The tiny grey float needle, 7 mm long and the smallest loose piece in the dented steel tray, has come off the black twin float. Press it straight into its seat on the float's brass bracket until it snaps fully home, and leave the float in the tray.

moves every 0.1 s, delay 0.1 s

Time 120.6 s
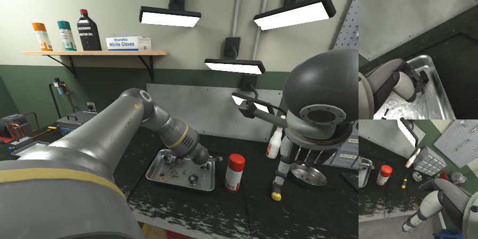C525 R553553304500600500577500564081t513490603i518589604m503590605r489590602l476588586e592511232 L532631387523597505501505400000t515467590i516456592m505464557r492466552l482467547e469534345

L500503500
L500502500
L500502500
L500502500
L500503500
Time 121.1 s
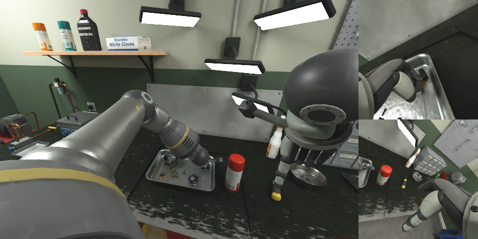C525 R553553304500600500577500564081t513490603i518589604m503590605r489590602l476588586e592511232 L532632387523597506501505400000t515467590i516456592m505464557r492466552l482467547e469535346

hold
hold
hold
L499500500
L499499500
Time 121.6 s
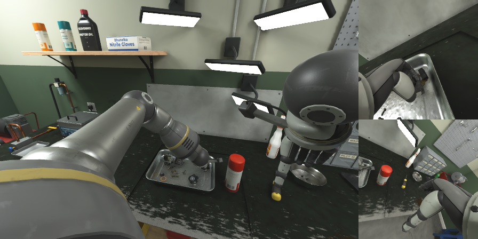C525 R553553304500600500577500564081t513490603i518589604m503590605r489590602l476588586e592511232 L532633387523597506501505400000t515467590i516456591m505464557r492466552l482467547e469535346

L500498501
hold
L500499500r500499499
hold
hold
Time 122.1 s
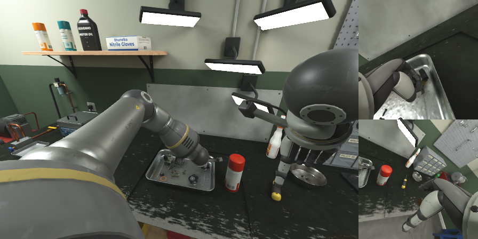C525 R553553304500600500577500564081t513490603i518589604m503590605r489590602l476588586e592511232 L532632387523597505501505400000t515467590i516456592m505464557r492465551l482467546e469535345

Lt500498499
hold
hold
hold
L500502500
